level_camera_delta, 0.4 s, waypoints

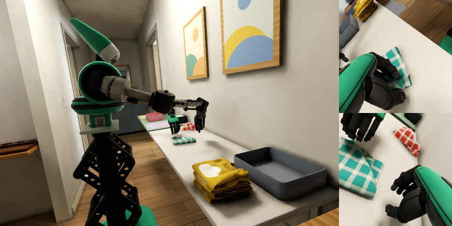R 172 314 1105, 1 100 -1, -4 1 100, 31, tips 15 24 124, 21 70 126, 4 69 125, -12 69 122, -28 71 109. L -8 349 1230, 1 100 0, -17 0 99, 30, tips 15 -24 124, 21 -69 125, 4 -69 125, -13 -70 121, -28 -71 109. Base. Camera 408, -1 16 99, 100 9 0

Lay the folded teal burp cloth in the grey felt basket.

Rt500500500i500500500r500500500l500500500 L487459541500470500501t500500500i500499500m500500500r500501501l499500501 B500500500
